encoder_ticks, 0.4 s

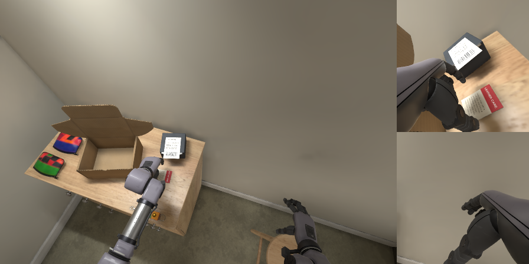R joints -17 5 109 21 -38 3, 438 -242 975, 29 30 -91, 96 -8 28, 96, tips 15 -12 123, 26 105 124, 5 106 125, -16 106 122, -40 102 103. L joints -6 1 93 -10 -50 20, 446 304 912, 1 0 -100, -97 -26 -1, 50, tips 15 -2 125, 24 -90 126, 5 -44 75, -11 -40 67, -27 -37 60. Torso joints 746. Base. Camera 224 24 1765, 49 18 -85, 35 -94 0
1857,2104,3293,2283,1614,2077,96,15,-12,123,26,105,124,5,106,125,-16,106,122,-40,102,103,1976,2063,3103,1932,1475,2271,50,15,-2,125,24,-90,126,5,-44,75,-11,-40,67,-27,-37,60,746,0,0,2048

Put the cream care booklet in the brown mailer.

1857,2105,3293,2285,1614,2077,96,15,-12,123,26,105,124,5,106,125,-16,106,122,-40,102,103,1983,2057,3073,1906,1500,2302,50,15,-2,125,25,-90,125,5,-44,75,-11,-39,66,-27,-37,60,746,0,0,2048
